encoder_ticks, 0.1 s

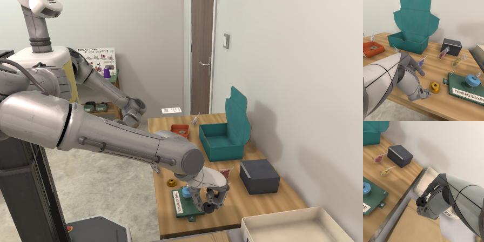R joints 95 112 -123 108 -96 25 -157, 474 -536 152, 0 1 -100, 100 -9 0, 14, tips 15 30 134, 17 72 135, 7 49 68, -11 46 60. L joints 50 6 -95 113 -7 -103 150, 429 -195 57, 28 -57 -77, -90 -43 -1, 27, tips 14 -21 134, 16 -80 135, 7 -47 80, -11 -43 71. Torso joints 723. Base. Camera 260 -990 636, 27 87 -42, 95 -30 -1
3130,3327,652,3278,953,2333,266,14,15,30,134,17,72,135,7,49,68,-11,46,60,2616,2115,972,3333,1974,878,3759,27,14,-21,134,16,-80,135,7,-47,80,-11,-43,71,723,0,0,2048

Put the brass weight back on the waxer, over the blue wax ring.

3130,3327,652,3278,954,2333,266,0,15,43,130,18,59,132,7,48,68,-11,46,60,2609,2096,969,3279,1970,907,3766,27,14,-21,134,16,-80,135,7,-47,80,-11,-43,71,723,0,0,2048
